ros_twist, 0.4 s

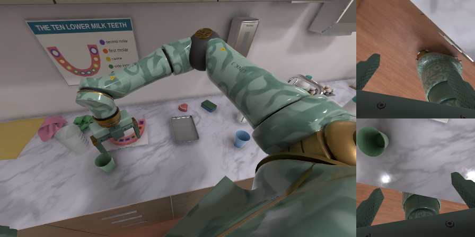R 457 -56 210, 0 0 -100, 0 -100 0, 110. L 407 337 156, 0 0 -100, 0 -100 0, 110. Base. Head -38 45. Camera 120 -49 608, 56 -43 -71, -61 -79 0

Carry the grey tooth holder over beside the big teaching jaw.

right_twist: {linear: {x: 0.000, y: 0.000, z: 0.000}, angular: {x: 0.00, y: 0.00, z: 0.00}}
right_gripper: {position: 0.110}
left_twist: {linear: {x: 0.000, y: 0.000, z: 0.000}, angular: {x: 0.00, y: 0.00, z: 0.00}}
left_gripper: {position: 0.110}
cmd_vel: {linear: {x: -0.097, y: -0.197}, angular: {z: 0.004}}
head: {pan: 0.00, tilt: 0.00}
